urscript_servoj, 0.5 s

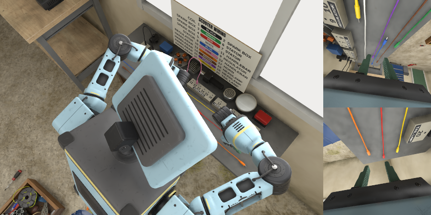R joints 117 27 -116 103 79 -105 -16, 465 -247 102, 3 -64 -77, 100 4 0, 44. L joints 121 29 -122 101 83 -100 -16, 468 279 101, -4 64 -76, -100 -6 1, 36. Torso joints 449. Base. Camera 82 -250 1189, 23 35 -91, 70 -70 -10
servoj([2.0461, 0.4687, -2.0178, 1.8014, 1.3704, -1.8303, -0.2827]) # right
rq_move(154) # right
servoj([2.1205, 0.4984, -2.1308, 1.7664, 1.4492, -1.7529, -0.2785]) # left
rq_move(172) # left
set_torso([0.449])
set_base([0.000, 0.000, 0.0000])

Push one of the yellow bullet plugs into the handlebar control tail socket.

servoj([2.0461, 0.4677, -2.0179, 1.8010, 1.3703, -1.8308, -0.2820]) # right
servoj([2.1205, 0.4993, -2.1308, 1.7667, 1.4490, -1.7524, -0.2790]) # left
set_base([0.000, -0.052, 0.0004])
